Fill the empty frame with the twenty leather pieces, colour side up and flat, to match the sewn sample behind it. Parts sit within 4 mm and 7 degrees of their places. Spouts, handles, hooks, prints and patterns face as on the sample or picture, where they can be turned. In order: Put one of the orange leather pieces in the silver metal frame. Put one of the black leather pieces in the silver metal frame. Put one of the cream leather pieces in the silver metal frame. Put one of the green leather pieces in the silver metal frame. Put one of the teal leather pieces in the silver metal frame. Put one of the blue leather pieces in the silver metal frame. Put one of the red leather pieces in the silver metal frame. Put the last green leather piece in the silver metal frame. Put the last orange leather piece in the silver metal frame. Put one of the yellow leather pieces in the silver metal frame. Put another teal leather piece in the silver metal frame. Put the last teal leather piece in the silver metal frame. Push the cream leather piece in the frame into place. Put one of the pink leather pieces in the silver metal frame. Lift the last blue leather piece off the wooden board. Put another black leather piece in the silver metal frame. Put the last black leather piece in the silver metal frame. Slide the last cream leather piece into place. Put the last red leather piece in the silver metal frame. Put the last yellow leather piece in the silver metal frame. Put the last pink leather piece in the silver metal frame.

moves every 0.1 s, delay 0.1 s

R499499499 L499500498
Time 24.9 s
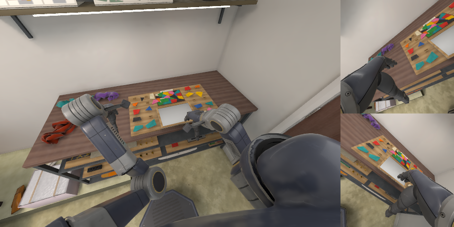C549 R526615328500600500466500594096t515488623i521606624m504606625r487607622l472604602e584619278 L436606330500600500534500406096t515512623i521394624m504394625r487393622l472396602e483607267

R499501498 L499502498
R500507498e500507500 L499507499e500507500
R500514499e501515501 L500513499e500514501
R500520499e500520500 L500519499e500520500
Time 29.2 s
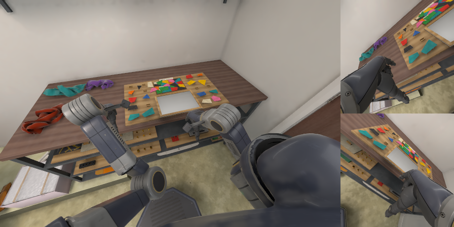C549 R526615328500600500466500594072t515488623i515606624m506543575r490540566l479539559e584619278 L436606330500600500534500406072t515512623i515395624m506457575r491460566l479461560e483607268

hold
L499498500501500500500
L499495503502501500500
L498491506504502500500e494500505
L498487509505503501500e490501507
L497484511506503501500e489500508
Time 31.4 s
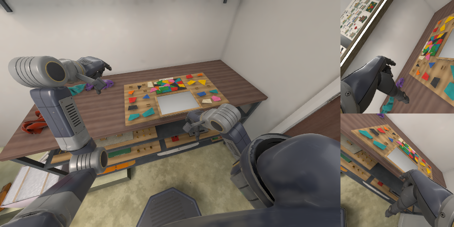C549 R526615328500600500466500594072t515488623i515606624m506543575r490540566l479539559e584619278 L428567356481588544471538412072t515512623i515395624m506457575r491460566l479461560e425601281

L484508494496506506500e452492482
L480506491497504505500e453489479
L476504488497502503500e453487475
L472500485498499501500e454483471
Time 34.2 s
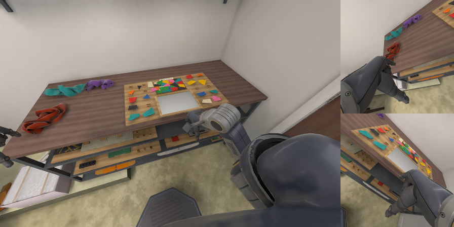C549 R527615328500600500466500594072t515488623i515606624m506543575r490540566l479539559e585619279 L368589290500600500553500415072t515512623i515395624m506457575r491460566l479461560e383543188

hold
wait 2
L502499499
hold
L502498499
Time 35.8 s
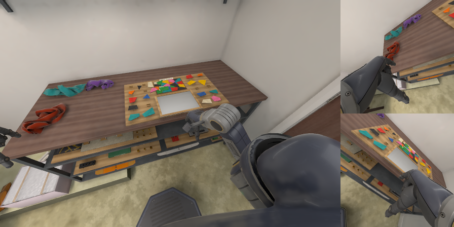C549 R527615328500600500466500594072t515488623i515606624m506543575r490540566l479539559e585619279 L368589289500600500552500415072t515512623i515395624m506457575r491460566l479461560e383543188

B516475520
B522466526
B527459532
B531454537
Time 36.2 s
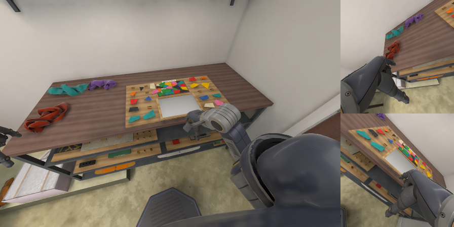C549 R527615329500600500466500594072t515488623i515606624m506543575r490540566l479539559e586619283 L369589290501600500552500415072t515512623i515395624m506457575r491460566l479461560e386543190

B534450541
B536448543
B537447543
B536447543
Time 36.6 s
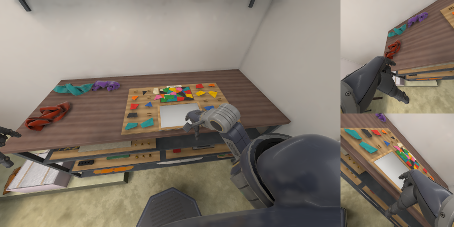C549 R526615329500600500466500594072t515488623i515606624m506543575r490540566l479539559e586619283 L368589290500600500552500415072t515512623i515395624m506457575r491460566l479461560e386543190

B534449541
B532453538
B528458534
B523464529
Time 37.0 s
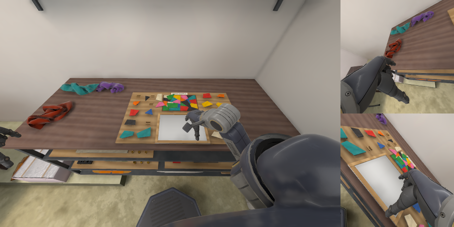C549 R526616328500600500466500594072t515488623i515606624m506543575r490540566l479539559e584619278 L368589289500600500552500415072t515512623i515395624m506457575r491460566l479461560e383543188

B518472522
B512482515
B506491508
hold
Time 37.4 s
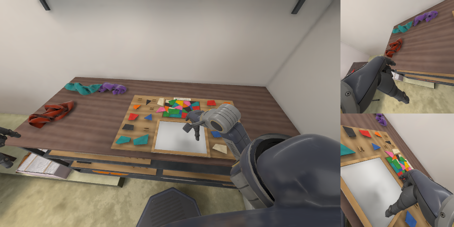C549 R526616328500600500466500594072t515488623i515606624m506543575r490540566l479539559e584619278 L368589289500600500552500415072t515512623i515395624m506457575r491460566l479461560e383543187

hold
hold
hold
hold
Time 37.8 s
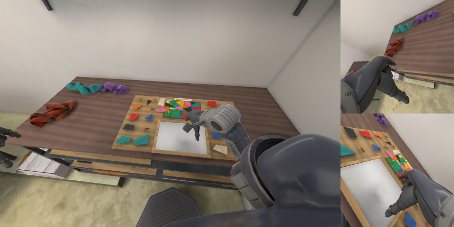C549 R527615328500600500466500594072t515488623i515606624m506543575r490540566l479539559e585619279 L369589290501600500552500415072t515512623i515395624m506457575r491460566l479461560e384543189

hold
hold
hold
hold
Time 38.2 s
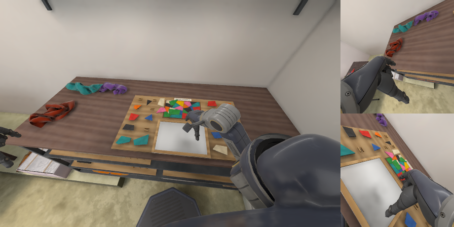C549 R527615328500600500466500594072t515488623i515606624m506543575r490540566l479539559e584619279 L368589289500600500552500415072t515512623i515395624m506457575r491460566l479461560e383543188

hold
hold
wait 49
R491500506500501501500t500502501i500498501
R479500513500502501500t500510502i500490502
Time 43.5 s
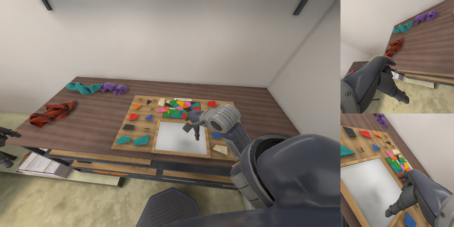C549 R527615328500600500466500594072t515488623i515606624m506543575r490540566l479539559e584619279 L368589290500600500552500415072t515512623i515395624m506457575r491460566l479461560e383543188

R466501521501504501500t500512501i500488501
R456502528501505502500t500513501i500489500
R449502533501506503500i500494498e472486548
R446503535502508504500i500491488e467484545
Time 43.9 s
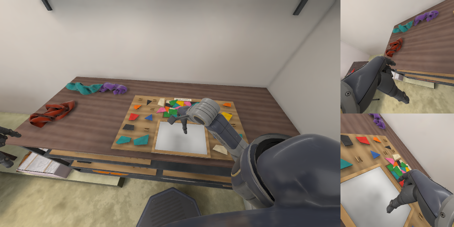C549 R512616337498600500471499596053t515500626i515592626m506543575r490540566l479539559e578616295 L368589290500600500552500415072t515512623i515395624m506457575r491460566l479461560e383543188

R446504536502510504500t500501497i500490484e463485540
R447505536501510504500t500505492i500497492e459485534
R448505536501511504500t500509485i500498494e458484528
R450507536501512504500t501509492i500498500r500500499e457484522
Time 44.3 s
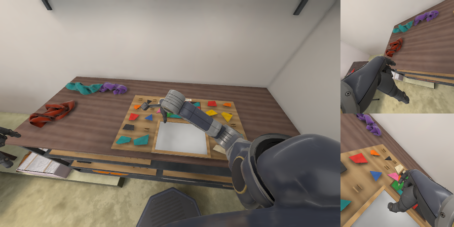C549 R485618355493600502486497599039t516508620i515582613m506543575r490540566l479539559e557607316 L368589289500600500553500415072t515512623i515395624m506457575r491460566l479461560e384543188

R451509536501513504500t500508502i501490495m500500497r500500498l500500499e455483518
R452510535501514504500t499499501i500500498m499500500r499500500l500500501e453482514
R454512535500516505500t499500495i499503500m500500501r500500501l500500501e451481510
R456514533500516505500t500499491i500505500r500500501e450480505
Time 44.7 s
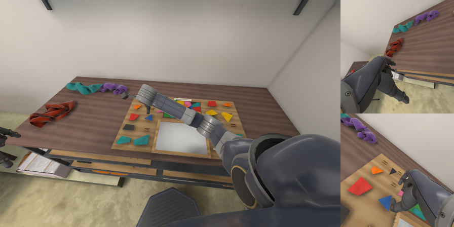C549 R466622368490599503503497600029t516516617i516575609m506543573r490540565l479539559e542601322 L369589289500600500553500415072t515512623i515395624m506457575r491460566l479461560e384543188

R462515529500515504500i500501500e452479501
R469516524500514503500e457479497
R480516517500511503500
R490514510500508503500
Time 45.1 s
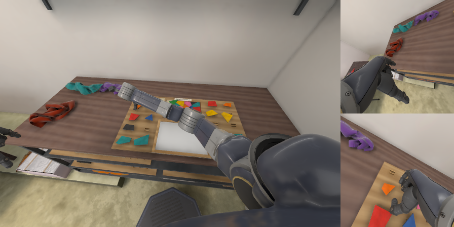C549 R448628381485599505525499597032t516515608i516579609m506544575r490540566l478539560e521591322 L369589289500600500553500415072t515512623i515395624m506457575r491460566l479461560e384543188

R497509505
hold
hold
hold
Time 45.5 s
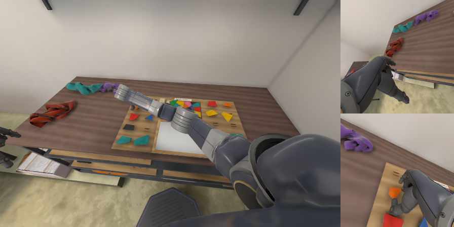C549 R444633384483598506532500595032t516515608i516579609m506544575r490540566l478539560e515590321 L369589289500600500552500415072t515512623i515395624m506457575r491460566l479461560e384543188

hold
hold
R503499499
hold
hold
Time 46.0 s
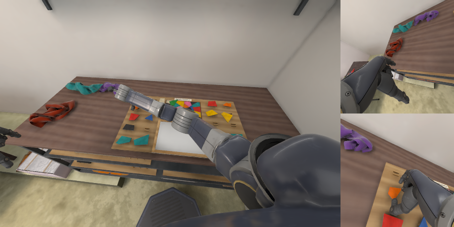C549 R445633384483598506532500595032t516515608i516579609m506544575r490540566l478539560e516590321 L369589289500600500552500415072t515512623i515395624m506457575r491460566l479461560e384543188

hold
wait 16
R501505499500501500500
R501511498
R501513498
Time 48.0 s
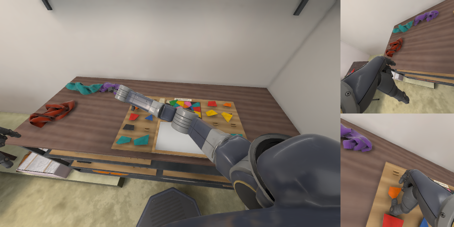C549 R444635384484598506533500594032t516515608i516579609m506544575r490540566l478539560e515591320 L369589289500600500552500415072t515512623i515395624m506457575r491460566l479461560e384543188

R501512499
R501508499500500500500
R501505499
hold
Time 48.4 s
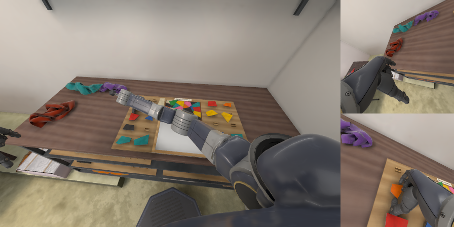C549 R444639383484598506533500594032t516515608i516579609m506544575r490540566l478539560e515592319 L369589289500600500552500415072t515512623i515395624m506457575r491460566l479461560e384543188

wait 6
R502501499
R502503499
hold
Ri500501500
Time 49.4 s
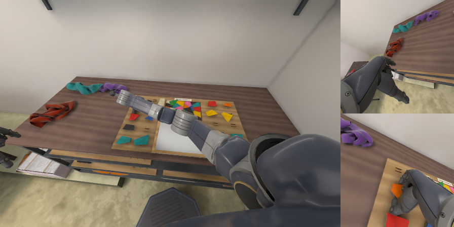C549 R444640384483598506533500594032t516515608i516579609m506544575r490540566l478539560e515592319 L369589289500600500552500415072t515512623i515395624m506457575r491460566l479461560e384543188

Rt499499501
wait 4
Rt499498502
hold
R502501500
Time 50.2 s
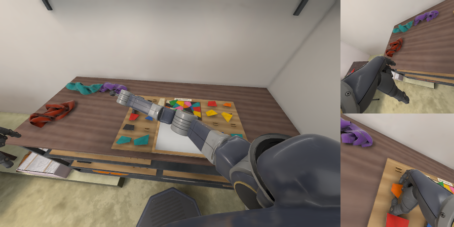C549 R444640384483598506533500594032t516515608i516579609m506544575r490540566l478539560e515592319 L369589289500600500552500415072t515512623i515395624m506457575r491460566l479461560e384543188

R502500499t499499501i500499499
R501499499t501509498i501491498
Rt501511498i501488499
Rt502510498i501493500
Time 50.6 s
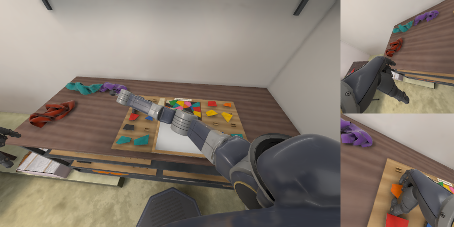C549 R444639383484599505533500594025t516519608i516574608m506544575r490540566l478539560e515592319 L369589289500600500552500415072t515512623i515395624m506457575r491460566l479461560e384543188

Rt500501499i500499500
R502499499t500496499i500500499m500500499r500500499l500500499
Rm500500498
Rt500503500i500497500m499500500r500501500l501500500
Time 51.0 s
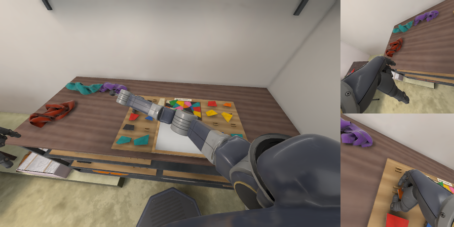C549 R444639383484598506533500594020t517522606i517570607m506544574r490540566l478539559e515592319 L369589289500600500552500415072t515512623i515395624m506457575r491460566l479461560e384543188

Rt500504500m500500501r500500501
Rt500504500m500500501
Rt500499500i500499500r500500499
Rt500499500m500500499l500500499
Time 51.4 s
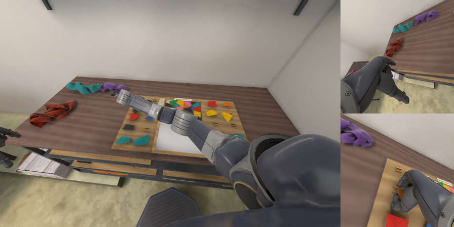C549 R444639383484598506533500594017t517524606i517567608m506543574r490540565l479539559e515592319 L369589289500600500552500415072t515512623i515395624m506457575r491460566l479461560e384543188

Ri500499500m500500499r500500499l500499500
Rl500500499
R501500499t500501500m500500499
R501499499m500500501l500500501
R501497499m500500501l500500501
R501493500t501502500r500500501
R502491500
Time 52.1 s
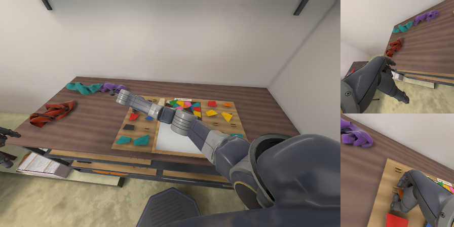C549 R444639383484598506533500594015t517525606i517567608m506543574r490540565l479539560e515592319 L369589289500600500552500415072t515512623i515395624m506457575r491460566l479461560e384543188

R502489499
R502488499
R501489499
R501490499
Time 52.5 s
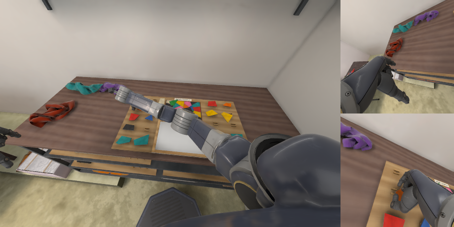C549 R444634383484598506533500594014t518526606i517567608m506543574r490540566l479539560e515590320 L369589289500600500552500415072t515512623i515395624m506457575r491460566l479461560e384543188

R501493499
hold
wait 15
R501499500t500499500i500501500
R501497500501497499500t499491501i499510500
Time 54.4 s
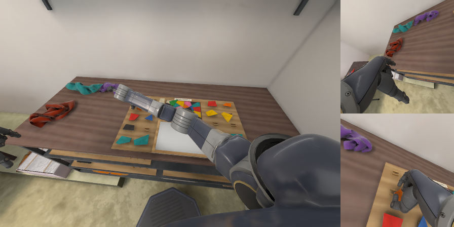C549 R444632383484598506533500594014t518526606i517567608m506543574r490540566l479539560e515590320 L369589289500600500552500415072t515512623i515395624m506457575r491460566l479461560e384543188

R501494500502494499500t497486507i498518509
R501492501503490499500t498483514i498519517
R500490502503486498500t499485515
R500489504504484497500t502490510
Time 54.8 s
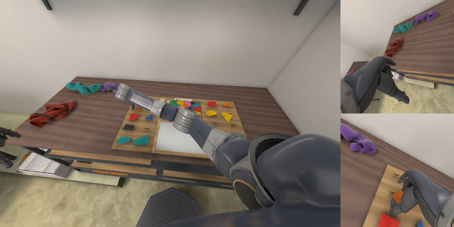C549 R444630384485599507522496598041t515510618i515588622m506543574r490540566l479539560e517591321 L369589289500600500552500415072t515512623i515395624m506457575r491460566l479461560e384543188

R498489507505483497500t501497504i500502502e512497506
R498491509504482497500t501499501
R498493511504482497500t500499500
R497496511504482497500t498499500
